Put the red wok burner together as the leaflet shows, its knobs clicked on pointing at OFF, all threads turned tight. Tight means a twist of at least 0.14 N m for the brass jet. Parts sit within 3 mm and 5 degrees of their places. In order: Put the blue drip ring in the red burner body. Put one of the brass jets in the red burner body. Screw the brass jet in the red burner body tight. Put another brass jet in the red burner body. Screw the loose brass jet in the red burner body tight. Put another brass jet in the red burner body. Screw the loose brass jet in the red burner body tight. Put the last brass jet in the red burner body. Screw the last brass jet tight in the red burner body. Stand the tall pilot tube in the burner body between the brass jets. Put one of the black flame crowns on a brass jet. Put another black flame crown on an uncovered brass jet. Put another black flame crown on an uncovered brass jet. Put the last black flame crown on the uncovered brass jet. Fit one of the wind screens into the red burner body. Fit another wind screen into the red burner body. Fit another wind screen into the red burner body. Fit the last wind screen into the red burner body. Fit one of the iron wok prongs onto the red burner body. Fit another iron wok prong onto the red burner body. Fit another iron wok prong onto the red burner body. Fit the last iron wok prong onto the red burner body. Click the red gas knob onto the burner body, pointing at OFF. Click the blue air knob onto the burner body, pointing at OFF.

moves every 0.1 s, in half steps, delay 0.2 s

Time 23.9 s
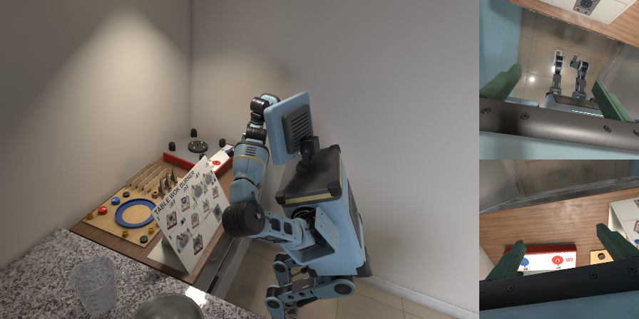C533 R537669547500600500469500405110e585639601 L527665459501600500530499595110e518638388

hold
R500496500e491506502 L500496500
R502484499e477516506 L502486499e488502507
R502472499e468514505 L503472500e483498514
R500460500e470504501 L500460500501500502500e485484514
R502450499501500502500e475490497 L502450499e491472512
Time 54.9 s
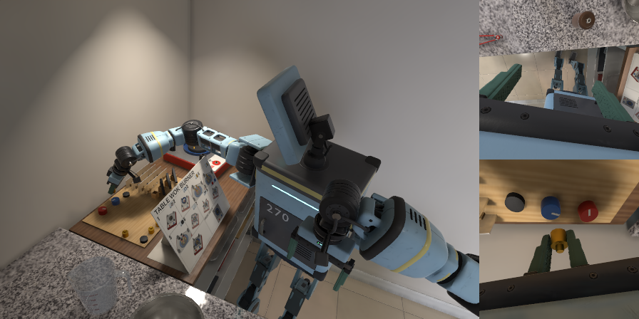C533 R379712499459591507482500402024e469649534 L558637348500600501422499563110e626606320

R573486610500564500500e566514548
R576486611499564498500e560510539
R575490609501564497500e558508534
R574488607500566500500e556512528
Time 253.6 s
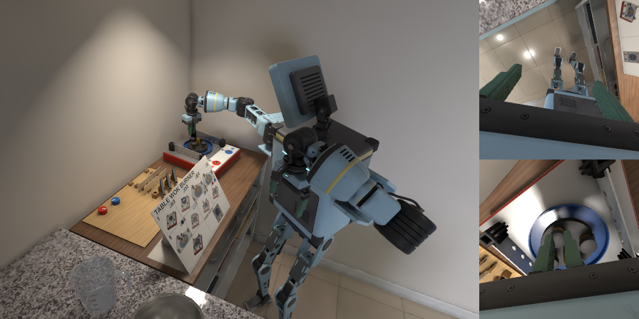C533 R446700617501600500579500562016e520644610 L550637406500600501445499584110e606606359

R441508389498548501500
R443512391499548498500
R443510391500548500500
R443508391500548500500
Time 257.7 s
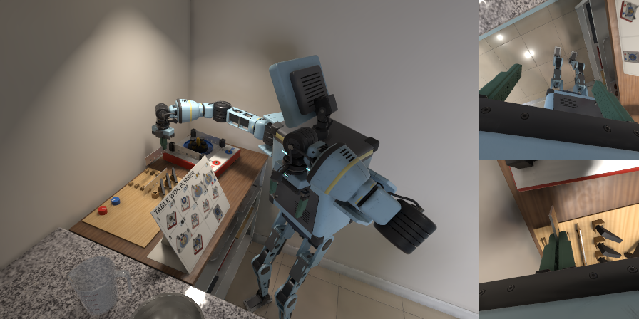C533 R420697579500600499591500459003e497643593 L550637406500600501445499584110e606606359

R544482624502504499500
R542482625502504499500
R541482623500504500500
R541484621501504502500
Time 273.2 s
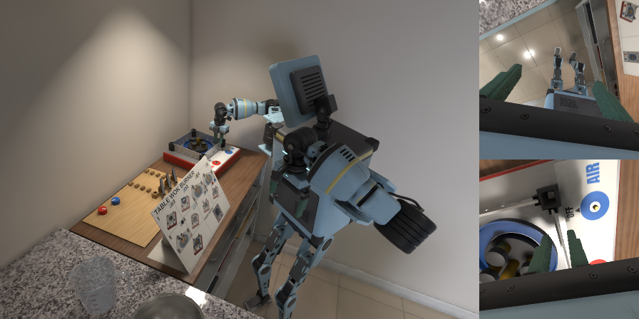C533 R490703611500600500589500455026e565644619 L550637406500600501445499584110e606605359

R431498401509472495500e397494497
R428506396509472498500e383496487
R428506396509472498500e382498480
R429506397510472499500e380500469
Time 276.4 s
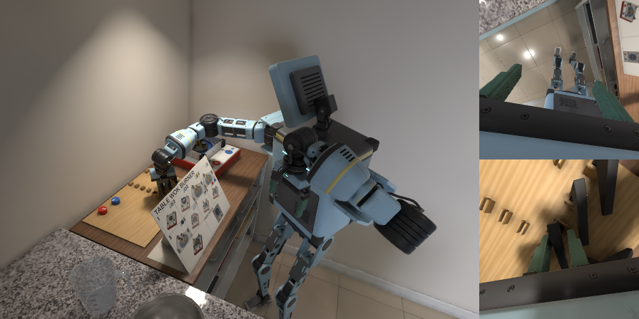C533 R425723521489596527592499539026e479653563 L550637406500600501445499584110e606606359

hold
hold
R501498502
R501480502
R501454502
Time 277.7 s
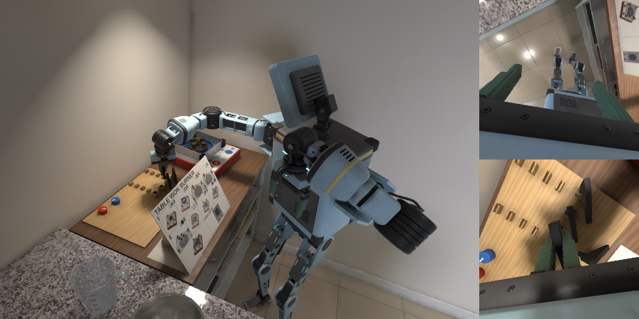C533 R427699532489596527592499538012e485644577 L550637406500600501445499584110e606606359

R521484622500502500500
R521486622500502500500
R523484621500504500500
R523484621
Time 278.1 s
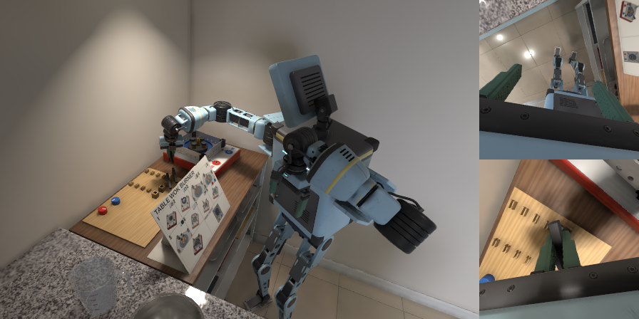C533 R432695558490596527593500536012e498643594 L550637406500600501445499584110e606606359

R523484621500502500500
R521486622499504498500
R521486619
R523484621500502500500e554508532
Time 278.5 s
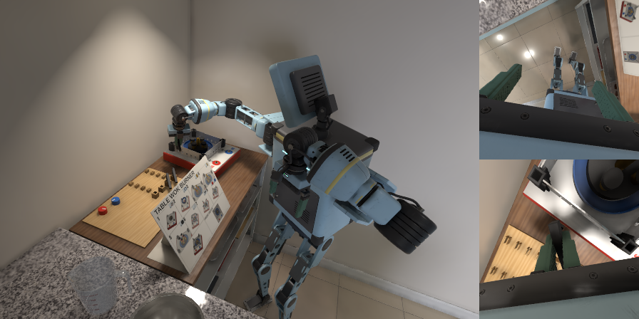C533 R438692585491596526594500534012e512643606 L550637406500600501445499584110e606606359

R521484622
R523486621500504500500
R523484621
R521484619500502500500
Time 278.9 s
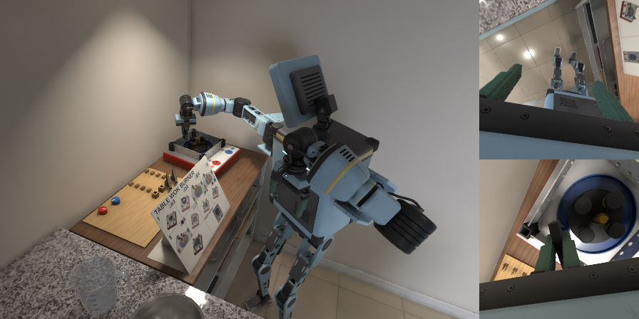C533 R442689612492596525595499533012e523644612 L550637406500600501445499584110e606606359

R521486616500502500500
R520490612
R514512586501502502500e498506501
R509536556
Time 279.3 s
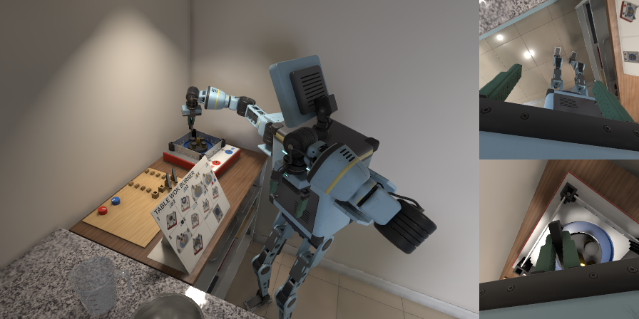C533 R448687638493597524595499531012e527643613 L550637406500600501445499584110e606606359

R504532526
R501512507
hold
R500498497
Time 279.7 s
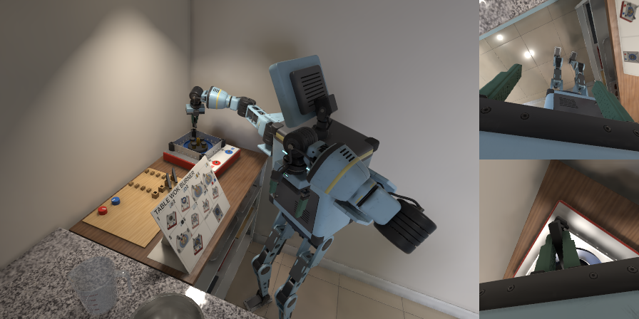C533 R450692649492597525595500530012e527644614 L550637406500600501445499584110e606606359

hold
R499508498500502500500
R497518497
R499520496
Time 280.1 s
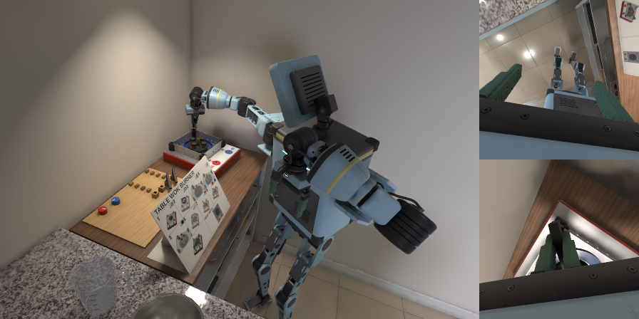C533 R449693649492597525595500530012e527644613 L550637406500600501445499584110e606606359

R500516497
R500514500
R501514502
R502510499
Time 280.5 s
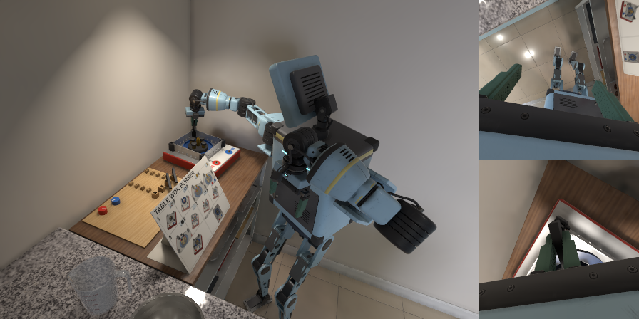C533 R449697648493597525596500529012e527644613 L550637406500600501445499584110e606606359

hold
hold
R500508500499502498500
R501520502
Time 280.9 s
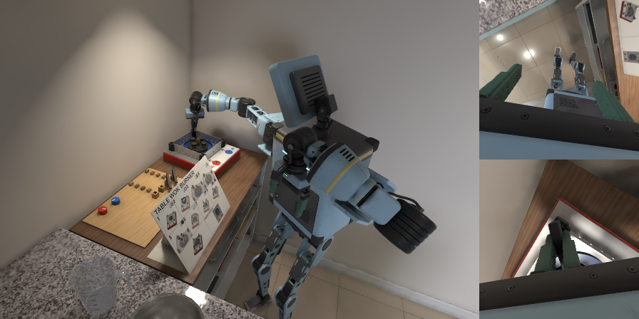C533 R449699648492596525596500529012e527645614 L550637406500600501445499584110e606606359

R501522502
R500516500
hold
hold
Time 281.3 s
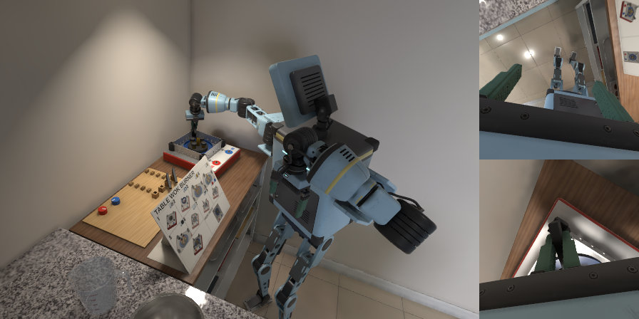C533 R449703649493597525596500528012e526645613 L550637406500600501445499584110e606606359

R500502500
hold
R500500500500500500500
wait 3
R500498500
hold
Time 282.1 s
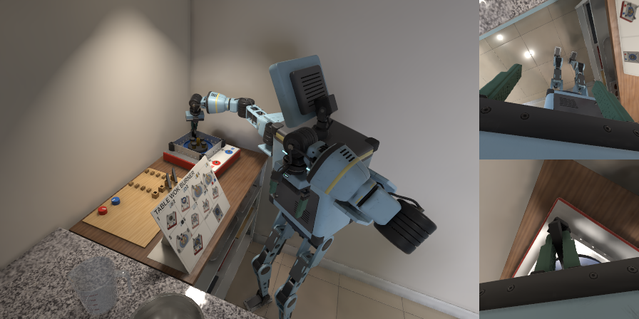C533 R449703649493597525596499528012e526645613 L550637406500600501445499584110e606606359

hold
hold
R500498500500500500514
R500500500
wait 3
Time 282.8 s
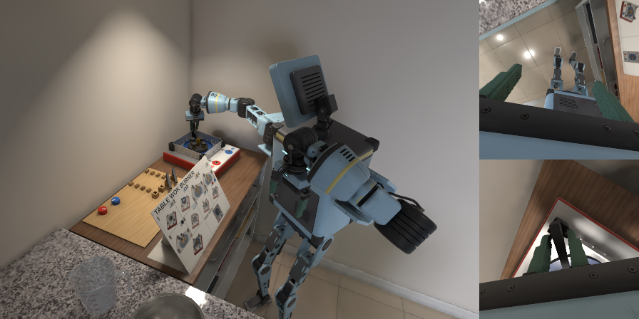C533 R449703649493597525596500528026e526645613 L550637406500600501445499584110e606605359

R500486500
R500464500
R502452499
R502452499
R496460474500498500500
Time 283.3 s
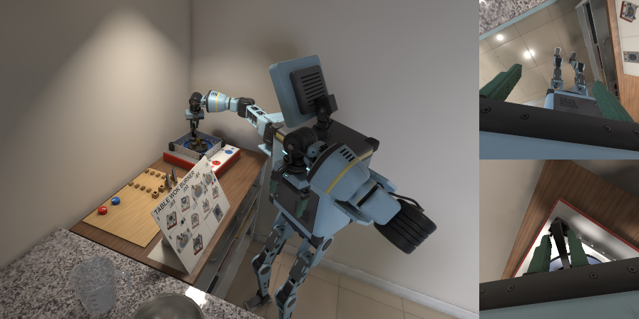C533 R449698649493597525596500528026e526644613 L550637406500600501445499584110e606606359

R488470437
R483486404500498500500
R482506381500496500500e493506498
R481518371500496500500
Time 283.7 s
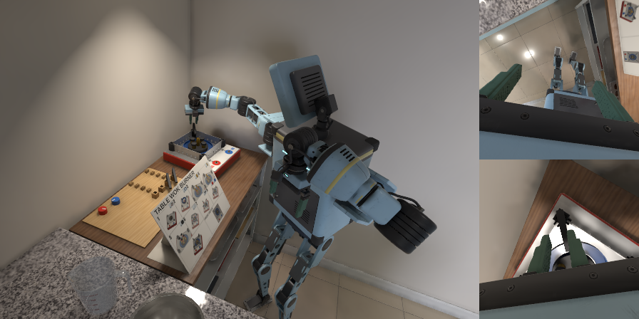C533 R448690639493596525596500529026e527643613 L550637406500600501445499584110e606606359

R480520370500496500500
R481522374502496499500
R478518371500496500500
R481518371
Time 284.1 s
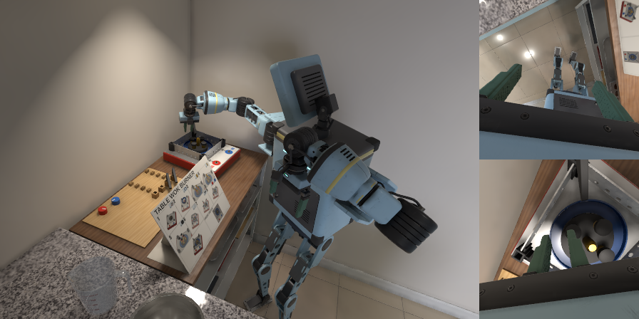C533 R443693612492596526595500532026e521643611 L550637406500600501445499584110e606605359

R481520371500496500500
R481520371
R480518370500496500500
R478518371500496500500
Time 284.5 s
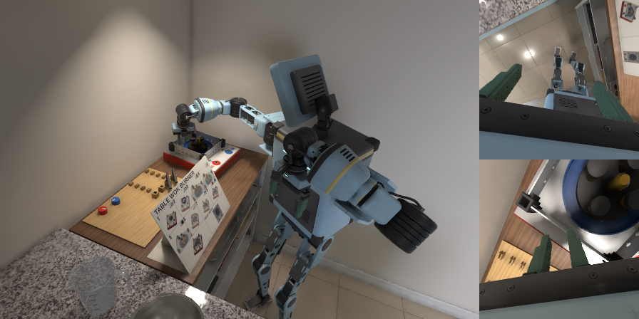C533 R439698583491596527594499535026e509643604 L550637406500600501445499584110e607605359

R479518372500496500500
R481518374500496500500
R482518375e437502425
R485526397500498500500
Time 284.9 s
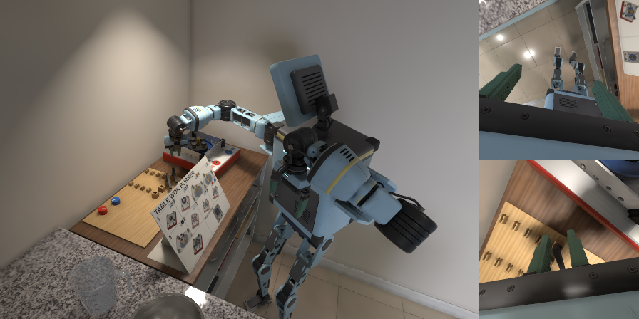C533 R434701555490596527593499537026e494645589 L550637406500600501445499584110e607605359

R487536424
R493532456498498501500
R498516483
hold
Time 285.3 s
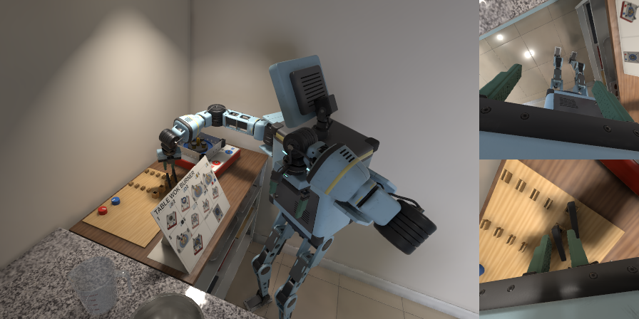C533 R431708534490596527592499539026e485646577 L550637406500600501445499584110e606605359

hold
R501504502
R500522503502500499500
R500540503
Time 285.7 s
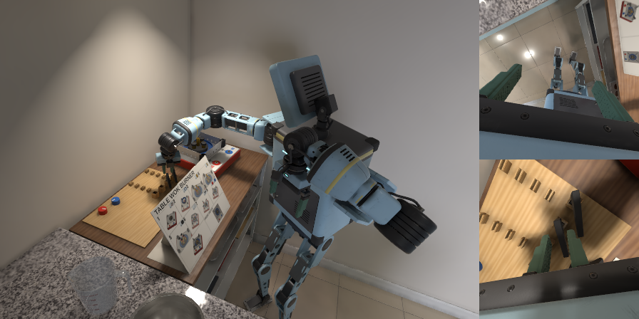C533 R430709534489596527592500539026e485646577 L550637406500600501445499584110e606605359

R501546502503500500500
R500544500
R500538500
R500530500
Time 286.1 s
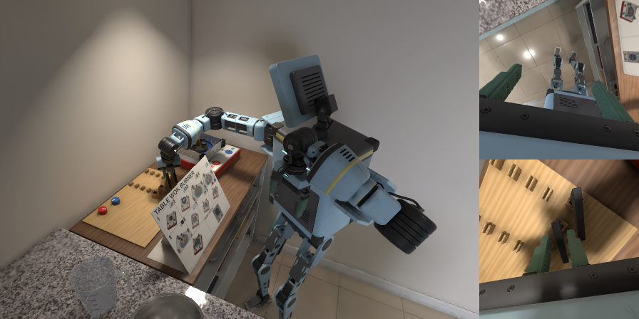C533 R431717534489595528592499539026e484649575 L550637406500600501445499584110e606606359

R500518500
hold
hold
hold
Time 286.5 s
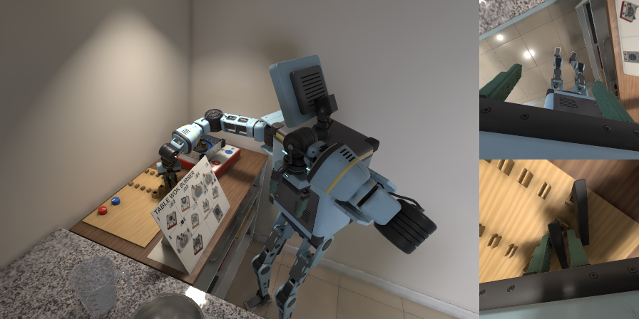C533 R430723534489595528592499539026e484651575 L550637406500600501445499584110e606605359

R500500500500500500474
hold
hold
hold
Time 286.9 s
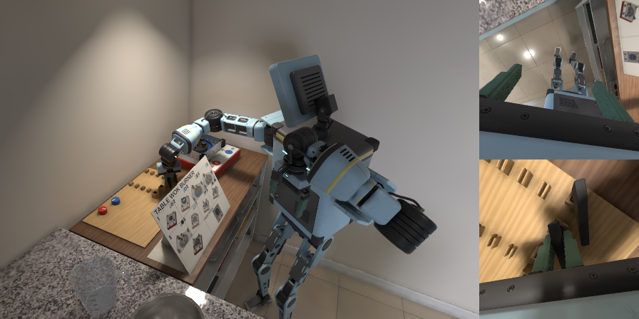C533 R430722534489595528592499539012e484651575 L550637406500600501445499584110e606605359

R501486502
R501462502
R500444500
R500446500
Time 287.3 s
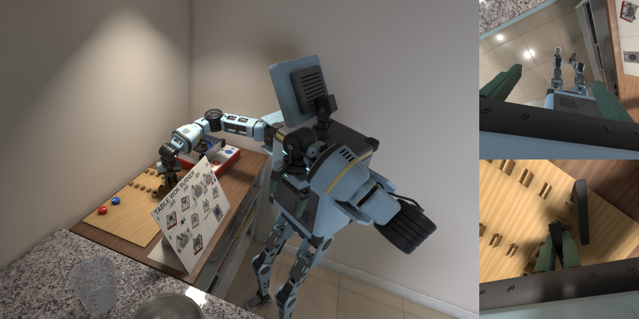C533 R430719534489595528592499539012e485650576 L550637406500600501445499584110e606606359

R497448518500488500500
R492442552500466500500
R490446586499446498500
R489456610497432500500
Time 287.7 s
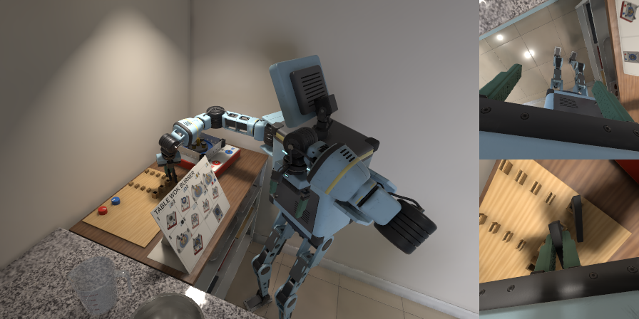C533 R430707539486595527587499550012e488646581 L550637406500600501445499584110e606606359

R489464618497428500500
R489466615499428498500
R488468611502430499500
R489468610500432500500
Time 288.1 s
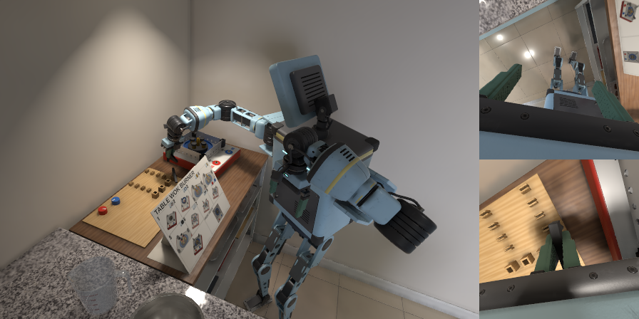C533 R428699564476596514550499586012e503644599 L550637406500600501445499584110e606606359

R492468607500434500500
R492470604502436499500
R493472599502438499500e517504514
R494486587502446499500e511508506
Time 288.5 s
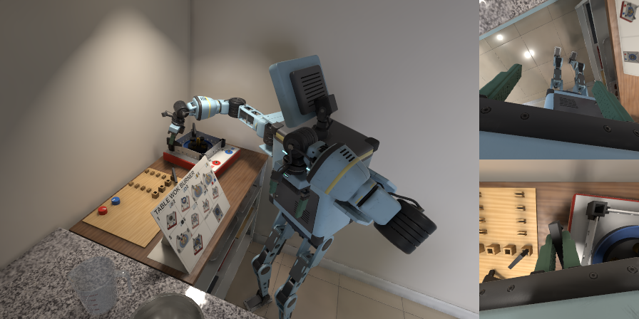C533 R426692587473596501503500600012e514642607 L550637406500600501445499584110e606606359

R495506571502458499500
R500512545502474499500
R499504517
hold
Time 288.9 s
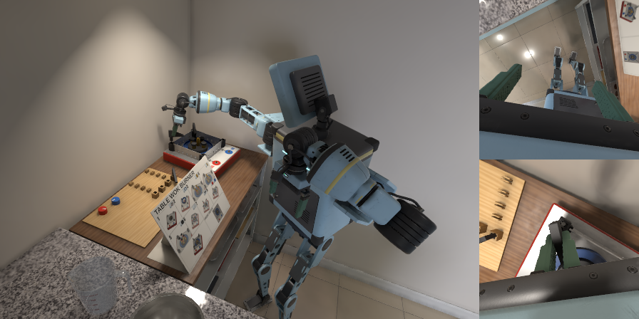C533 R425692603475597492472500596012e515643608 L550637406500600501445499584110e606606359

hold
hold
hold
R502510499500498500500
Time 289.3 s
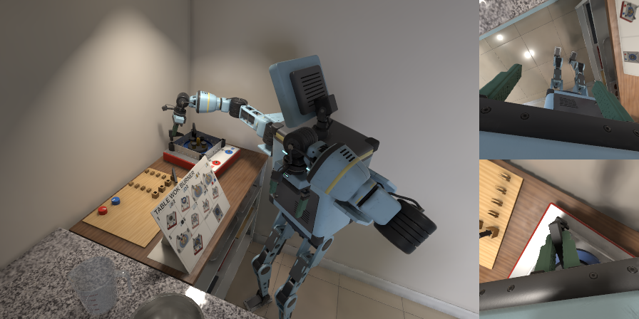C533 R425692603475597493471500596012e515643608 L550637406500600501445499584110e606606359

R500522497499498498500
R499522498
R500518500
R500514500
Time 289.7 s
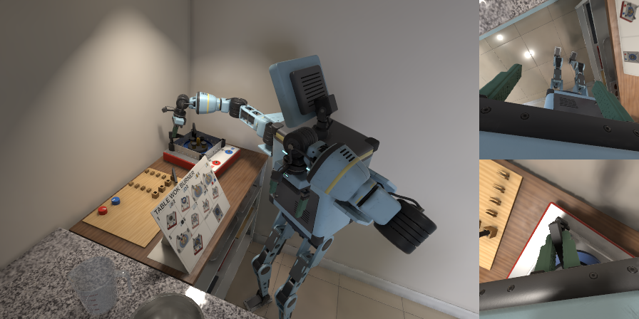C533 R425696603476597492470501595012e514644607 L550637406500600501445499584110e606606359

R502512499
R502506499
hold
hold
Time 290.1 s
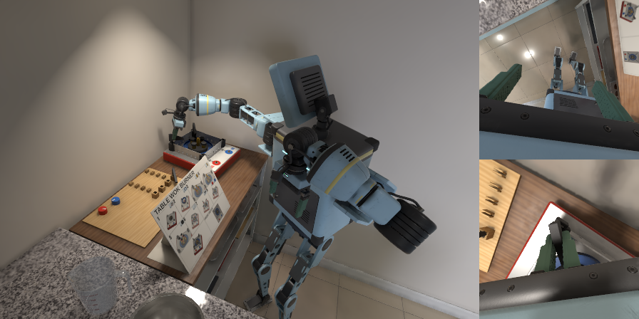C533 R425699603476597492470500595012e514644607 L550637406500600501445499584110e606606359

R500510500
R497522500
R499522498
R500514500
